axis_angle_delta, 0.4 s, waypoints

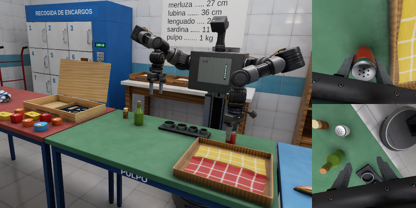R 449 -250 182, 0 0 -100, -93 36 0, 60. L 527 239 44, 0 0 -100, 95 -30 0, 47. Base. Camera 1573 427 466, -83 -50 -26, -52 85 4

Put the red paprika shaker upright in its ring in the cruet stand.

right position: 0.0 0.0 0.0
left position: -0.1 -2.8 3.1; rotation: -0.02 0.01 1.00 2.7; gripper: 3.4
base: 0.0 0.0 0.0
